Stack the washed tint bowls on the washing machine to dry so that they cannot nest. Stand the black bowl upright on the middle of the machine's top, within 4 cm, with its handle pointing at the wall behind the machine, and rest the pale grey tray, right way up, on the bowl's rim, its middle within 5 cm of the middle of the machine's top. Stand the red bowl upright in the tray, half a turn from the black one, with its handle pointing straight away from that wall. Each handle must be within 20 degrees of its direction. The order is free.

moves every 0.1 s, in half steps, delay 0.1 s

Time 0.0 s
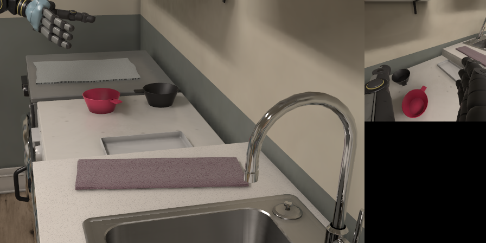C523 R417610710594526479476511404152t500408676i530590678m500590678r470590678e315483714

hold
R509504502500498502500
R521510509501496506500
R540518519502494516500
R558524529502488526500
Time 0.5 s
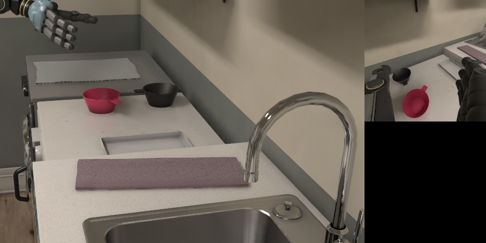C523 R420612712594529481477511403152t500408676i530590678m500590678r470590678e317483714

R569530531502482536500
R574536534500476545500
R576544535499472548500
R581552538497468548500
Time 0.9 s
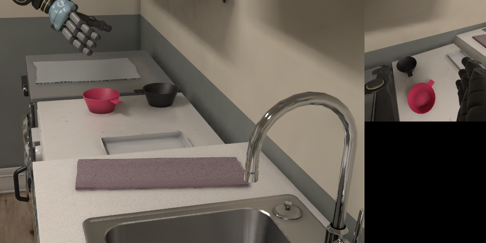C523 R437621720583556494490505401152t500408676i530590678m500590678r470590678e330479704

R586562541493466541500
R588570543491466531500
R584578544492466518500
R578580541493466506500
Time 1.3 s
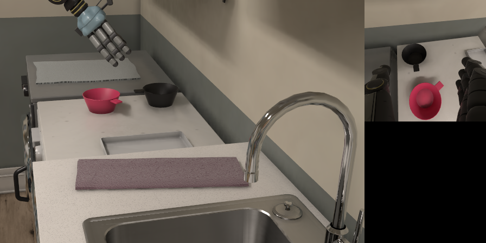C523 R454636730568573507512499401152t500408676i530590678m500590678r470590678e347489702

R572582534495468497500
R567582533496472491500
R559574533499478488500
R543556525502484491500
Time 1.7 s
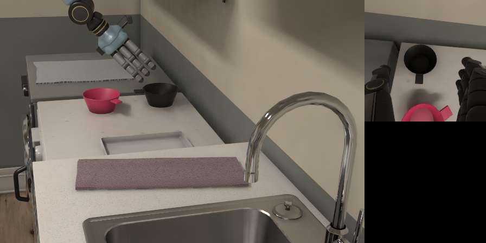C523 R467650736569571516529493405152t500408676i530590678m500590678r470590678e363500699

R526532514503492495500
R512512505501496498500
hold
hold
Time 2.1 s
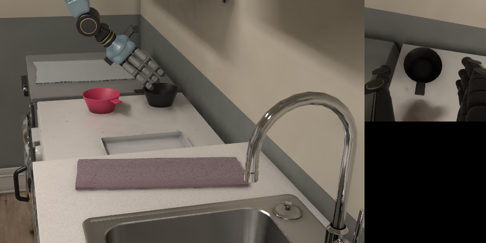C523 R472656739570569521534493406152t500408676i530590678m500590678r470590678e372509696

R500500498
hold
R500502500t500501500i500499500m500499500r500499500
R509512504t500504500i500496500m500496500r500496500
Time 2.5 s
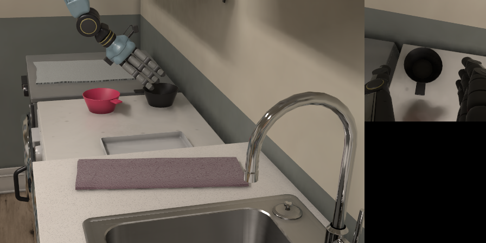C523 R472656739570568521535493406152t500408676i530590678m500590678r470590678e372509696

R523528509t500505500i500495500m500495500r500495500
R539546516t500504500i500496500m500496500r500496500
R547560518t500504500i500496500m500496500r500496500
R543558515t500502501i500499500m500499500r500499500
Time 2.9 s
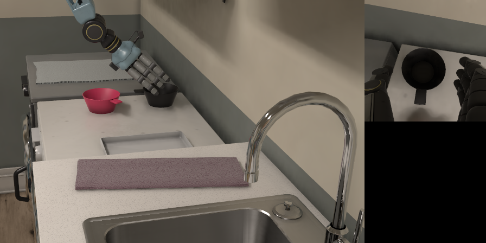C523 R479665742570569521534493406147t500414676i530584679m500584679r470584679e376520699

R531546511t500499500
R520528506t500501499i500500499m500500499r500500499
R511516504t500505501i500497500m500497500r500497500
R505506503t500499500i500500499m500500499r500500499
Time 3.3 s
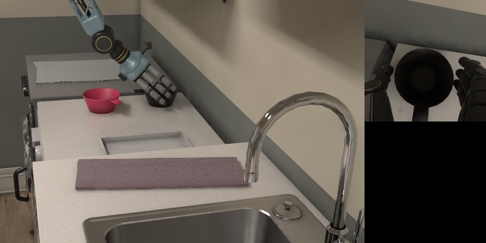C523 R484673743570569521534493406143t500416677i530582678m500582678r470582678e379528700

R500504500t500500499i500501500m500501500
Rt500499499i500499500m500499500r500499500
Rt500504499i500495500m500495500r500495500
Rt500507499i500491500m500491500r500491500
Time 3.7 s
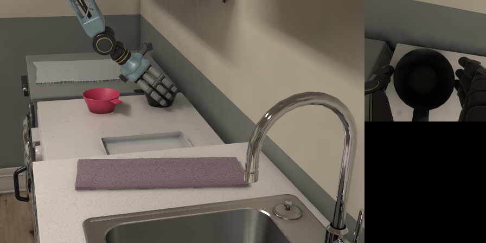C523 R484673743570568521534493406143t500415676i530582678m500582678r470582678e379529700

Rt500509500i500490500m500490500r500490500
R500498500t500510500i500490500m500490500r500490500
Rt500508500i500489500m500489500r500490500
Rt500503500i500495500m500499500r500494500
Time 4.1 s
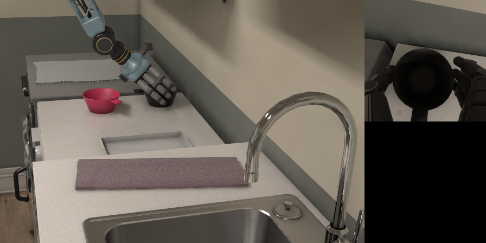C523 R484673743570568521534493406121t500425676i530568678m500570678r470568678e379529700

Rt500494500i500495500m500501500r500495500
Rt500502502i500499501m500496501r500498501
Rt500510502i500496501m500492501r500496501
Rt500518502i500493501m500489501r500493501
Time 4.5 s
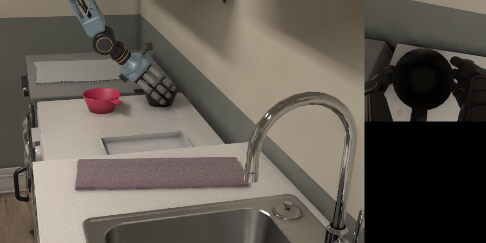C523 R484673743570568521534493406124t500423676i530564678m500570678r470564678e379529700

R500484498m500488501
R499462496t500517501i500492500m500482501r500492500
R495442487m500480501r500491500
R491436478
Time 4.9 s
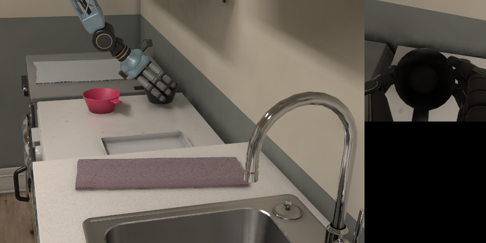C523 R484668743570568521534493406119t500429677i530556679m500572677r470561679e378526699

R493454479
R498480490500500500500
hold
Rt500515501m500482501
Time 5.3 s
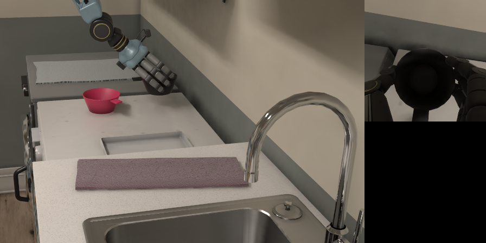C523 R483660740570568521535493406119t500428676i530554679m500571677r470561679e376517696

Rt500513501m500484501r500492500
R495498487500504500500i500500499r500493500
R489500472500510500500t500512502i500501500m500485502
R479500447500522500500t500511502
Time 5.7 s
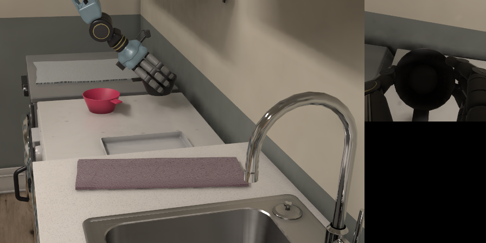C523 R482661737571568519532493405120t500428676i530554678m500572677r470561679e376516697

R472498426500534500500t500510501i500502500m500486501r500494500
R471498422500540500500m500483502
R475498430500542498500e441506565
R477500438498542499500
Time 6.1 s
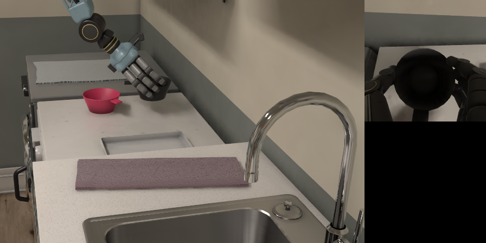C523 R477660722573568501506494400120t500427676i530556679m500571677r470561678e367515706

R478500443498538500500
R482496451498534500500e451520553
R484498448498534499500e480510521
R484500450500534498500e508496492
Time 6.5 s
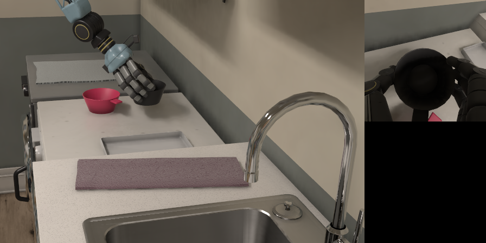C523 R473660710571568482481494402120t500427676i530556679m500571677r470560678e358518715

R478502442500540500500e536484461
R473500422498550500500e547484448
R470504408499558502500e546494452
R470510406500560502500e544504459
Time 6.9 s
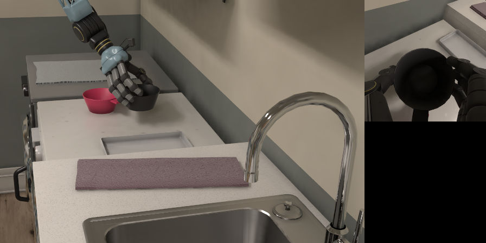C523 R468661697563568462454494411120t500427676i530556679m500571677r470560678e364515709

R472522414500554500500e544518467
R476536424498542500500e540530476
R483544444498526500500
R491546469500514500500
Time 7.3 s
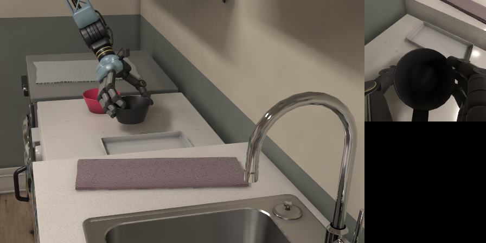C523 R462666679546568443427493432120t500427676i530556679m500571677r470560678e372518702

R495538487t500506501m500492501r500498500
R499526496t500501500m500500501r500500501
R500512500t500499500i500501500m500501500r500501500
hold
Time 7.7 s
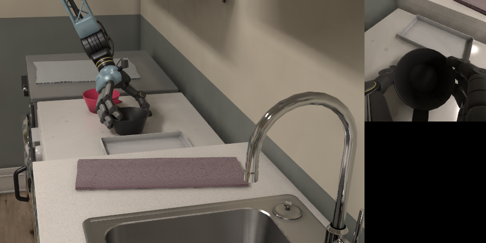C523 R461673677544568442424494435123t500426675i530556679m500573678r470562679e375525703

R500500500t500499500i500502500m500499500r500501500
Rt500499500i500502500m500501500r500501500
Rt500495500i500506500m500504500r500506500
Rt500493500i500513500m500508500r500511500
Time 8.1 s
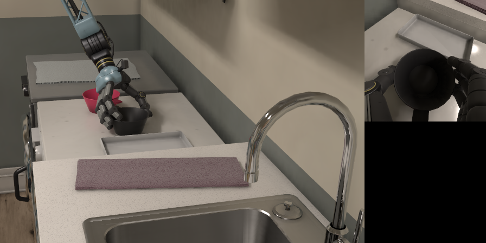C523 R461673677544568442424494435127t500424675i530558679m500575677r470564679e375525703

Rt500492500i500518499m500509500r500513499
Rt500492500i500518499m500509500r500513499
Rt500496500m500504500
Rt500500501m500500501
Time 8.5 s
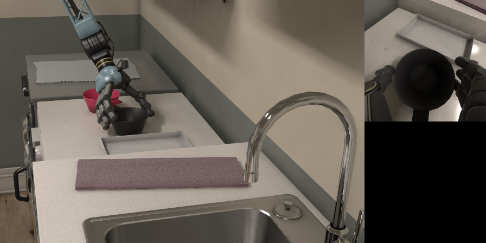C523 R461673677544568442424494435147t500415675i530579678m500585677r470579678e375525703

Rt500502501m500498501
R498496500t500501500i500501500r500501500
R497488503t500497500i500505500m500503500r500504500
R494470508t500493500i500508500m500507500r500507500
R489450513m500505500r500506500
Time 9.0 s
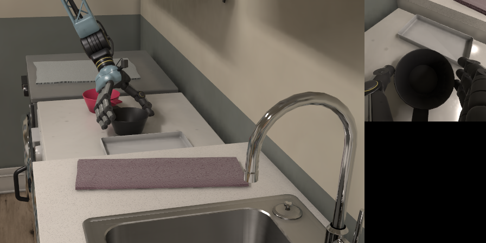C523 R461672677544568442424494435145t500416676i530582678m500585678r470582678e375524703

R486432518505504497500t500499500i500500501m500499500r500501500
R483424516510508489500t500498500i500501500m500501500r500502500
R486428511520514479500t500497500i500503500r500503500
R489444507531520468500t500496500m500502500
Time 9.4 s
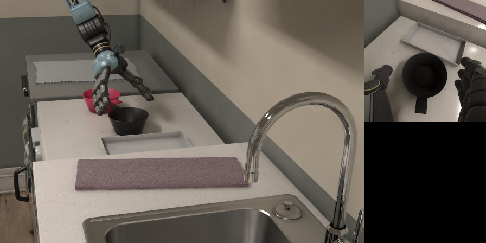C523 R458660680545569443423499437152t500411676i530587678m500588678r470587678e369513702

R494460501539524464500
R496476499541524466500
R497484497540522470500
R497488497537520475500
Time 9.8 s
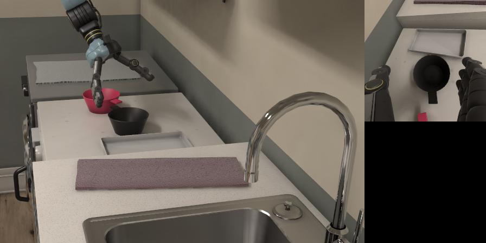C523 R457650681555571455418537457152t500407676i530591678m500591678r470590678e356503708

R499490496532518480500
R501492496529516483500e449522553
R499494496529516483500e435542571
R497494497525514486500e420568589
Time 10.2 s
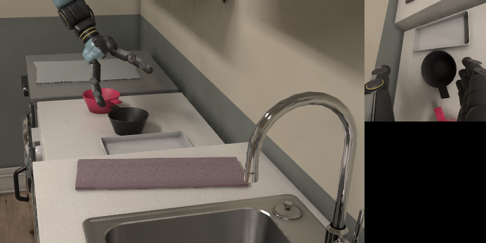C523 R457649681560572464420555476152t500407676i530591678m500591678r470590678e348505715

R497494495522514491500
R500492498522512491500e418600587
R501492498522512491500e431596572
R502490501522510489500e450576549
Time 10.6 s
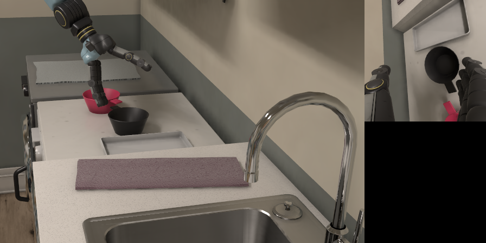C523 R456648680562573471423564495152t500407676i530591678m500591678r470590678e333520732

R501492496526514490500e472548527
R502490491542522486500
R502486491556530485500
R502486489563534489500
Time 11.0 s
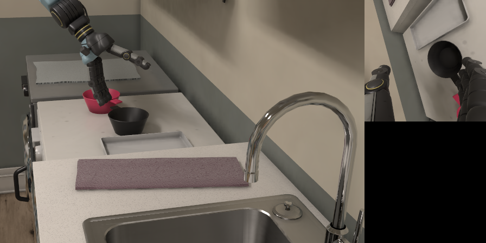C523 R457645680565573480429568519152t500407676i530591678m500591678r470590678e326532739

R505486485564534493500
R504488483565534497500
R502492483566534501500
R504494483565536507500
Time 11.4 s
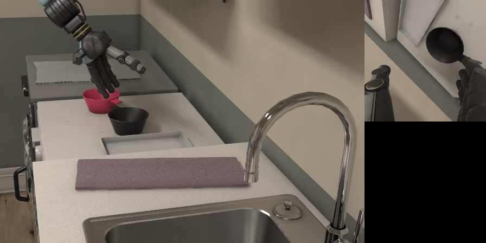C523 R457643678567574497444552564152t500407676i530591678m500591678r470590678e334524733

R506500480564536512500e584424412
R504504483561534516500e582438411
R503510485560534521500e579448407
R505510486559536525500e570468422
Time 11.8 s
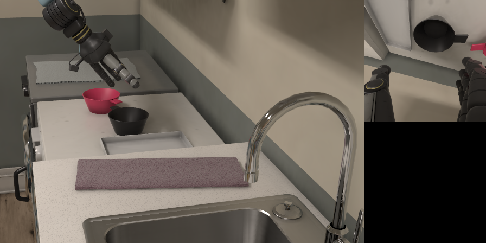C523 R458642675564576515464512593152t500407676i530591678m500591678r470590678e350509716

R505512486558538529500e565478427
R504514489555538534500e568472412
R504516489554538537500
R505516486550538539500
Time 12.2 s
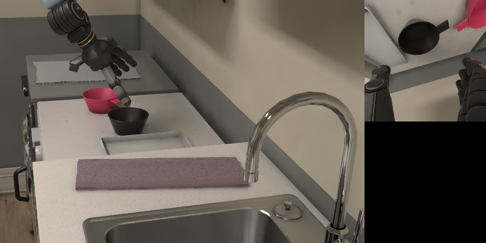C523 R459645673554578532498463593152t500407676i530591678m500591678r470590678e367501694

R504516489547540542500
R503516493542540546500e550490414
R502514491538538547500e543500428
R502516491534538547500
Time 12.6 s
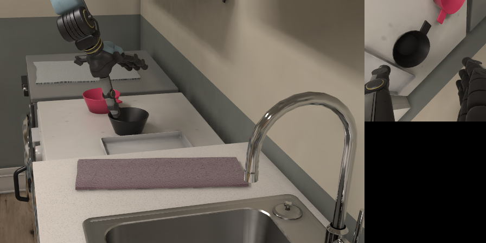C523 R460649671541580544538441571152t500407676i530591678m500591678r470590678e378498676

R504516491529538546500
R504514493526536547500
R504514493524536548500
R504514493519538547500
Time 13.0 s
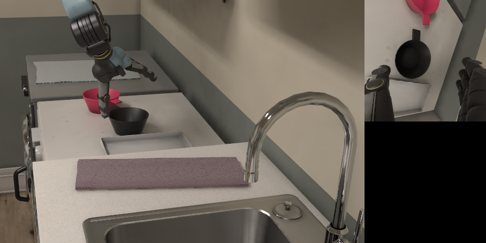C523 R460652669527581551574448543152t500407676i530591678m500591678r470590678e384501667

R503514495515538548500
R503516495513538548500
R504518493512538549500
R506522490507538548500
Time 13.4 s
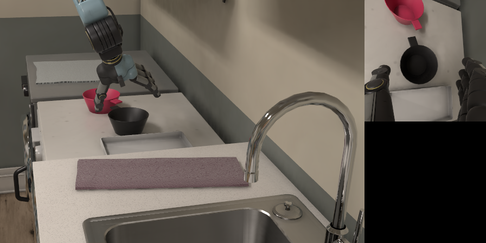C523 R461654669515582555594471518152t500407676i530591678m500591678r470590678e388506665

R504520493504530536500
R501518496502520524500
R501510496501510512500
hold
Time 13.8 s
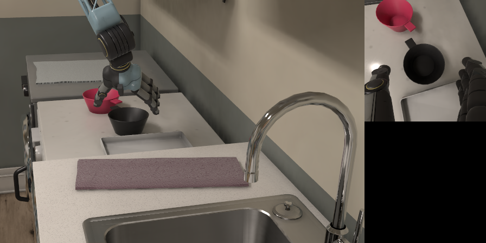C523 R461659667504583555600499495152t500407676i530591678m500591678r470590678e392514664

hold
hold
hold
R500516510t500502500i500498500m500499500r500498500
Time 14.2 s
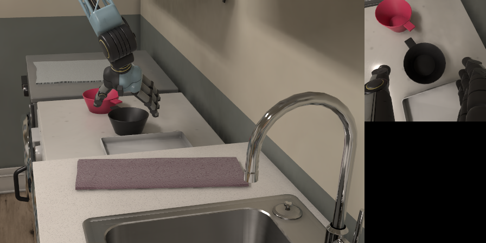C523 R461659667504583556600499495152t500407676i530591678m500591678r470590678e392514664

R501534520t500505500i500495500m500495500r500494500
R502554533t500505500i500495500
R502564534t500505500i500495500m500496500r500495500
R501560531t500502500i500500499m500501500r500499500
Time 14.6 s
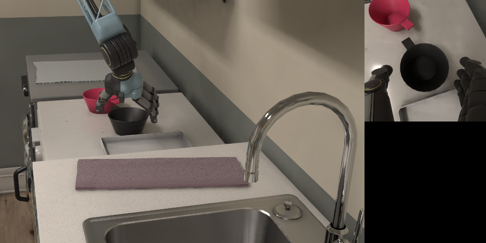C523 R462669673503583556600499495149t500413676i530585678m500585678r470584678e395521666

R501546520t500504502i500498501m500498501r500497501
R501528512t500499500i500499500m500499500r500499500
R499516506t500501500m500499500
Rt500507502i500496501m500498501r500496501
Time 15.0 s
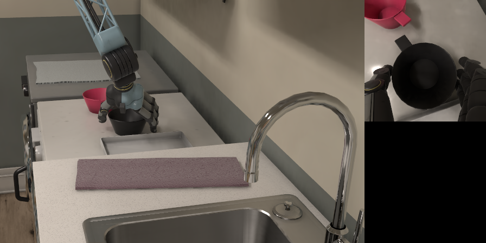C523 R462676676503583556600499495146t500414677i530583678m500584679r470582678e397526668

Rt500514503i500492502m500494502r500493502
Rt500500499i500500499m500498500r500501500
R500500500t500498499i500501499m500501499r500500499
Rt500502500i500499500m500499500r500498500
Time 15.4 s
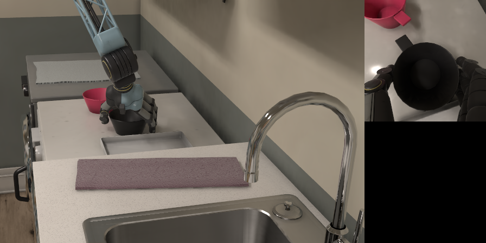C523 R462676676504583556600499495136t500421678i530579679m500581680r470579679e397526668

Rt500497498i500500499m500502499r500501499
Rt500501498i500496499m500498499r500499499
Rt500503498i500494499m500495499r500496499
Rt500507499i500491500m500491499r500492500
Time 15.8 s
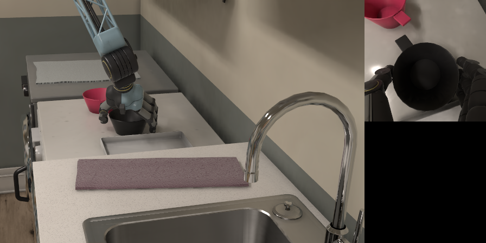C523 R462677676504583556600499495135t500421676i530576678m500579678r470577678e397526668

Rt500510500i500490500m500490500r500490500
Rt500508500i500489500m500490500r500489500
Rt500507500i500494500m500490500r500490500
Rt500493500i500500501m500495500r500495500
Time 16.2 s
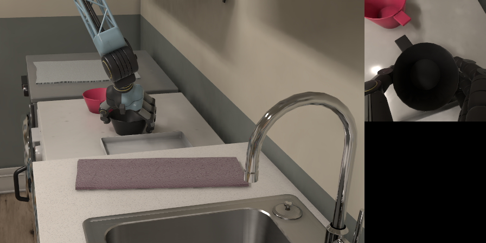C523 R462677676504583556600499495116t500428676i530567678m500568678r470566678e397526668

Rt500498501i500497501m500500501r500499500
Rt500507502i500493501m500498501r500498501
Rt500518502i500491500m500495500r500494500
Rt500518502i500490501m500493501r500493501
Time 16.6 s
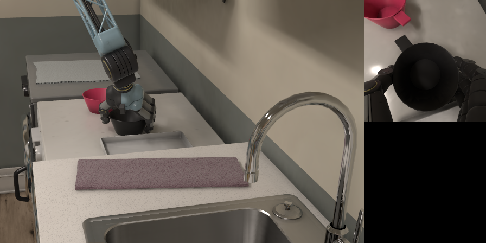C523 R462677676504583556600499495117t500427677i530568678m500568678r470561678e397526668

R500496500t500518501i500486500m500489500r500492500
R500478500i500484501m500488501
R500462500t500515501m500487501
R500468500m500488501
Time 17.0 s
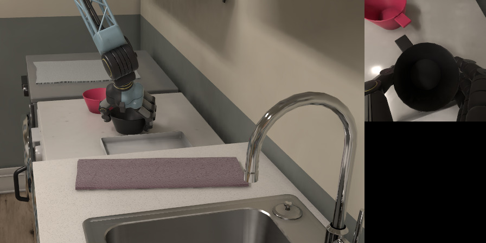C523 R462674676504583556600499495114t500430676i530568678m500568678r470559678e396525668

R500488500
hold
hold
R496498501500510500500
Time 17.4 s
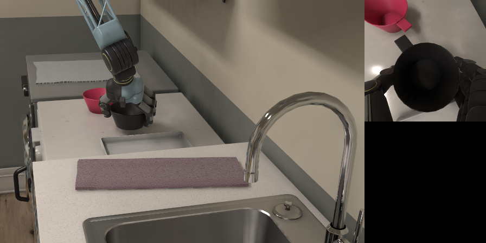C523 R462671676504583556600499495114t500430676i530568678m500568678r470559678e395522668

R495498503500520500500
R494498508500538500500e483476516
R494500510500552500500e476468522
R493500512500562498500e472464527
